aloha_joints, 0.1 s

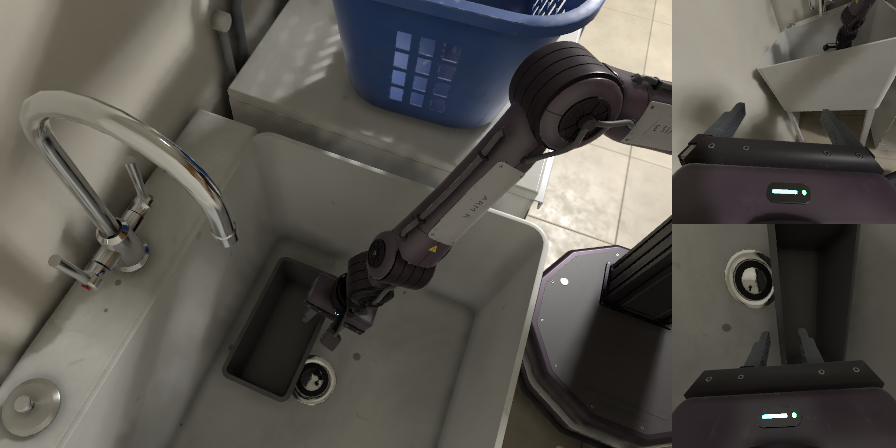R joints -46 123 -22 82 -18 8 -69, 386 -692 79, 15 -33 -93, 0 -94 33, 40. L joints 46 32 -32 122 -59 -13 -129, 476 -63 395, 35 -88 -32, -89 -21 -41, 110. Torso joints 519. Camera 653 -569 978, -45 -17 -88, -38 92 2
[0.796, 0.567, -0.552, 2.128, -1.037, -0.229, -2.254, 1.00, -0.795, 2.142, -0.379, 1.433, -0.315, 0.144, -1.208, 0.37, 0.519]

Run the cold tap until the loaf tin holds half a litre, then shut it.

[0.798, 0.566, -0.553, 2.128, -1.038, -0.231, -2.253, 1.00, -0.643, 2.223, -0.491, 1.508, -0.434, 0.223, -1.162, 0.37, 0.519]
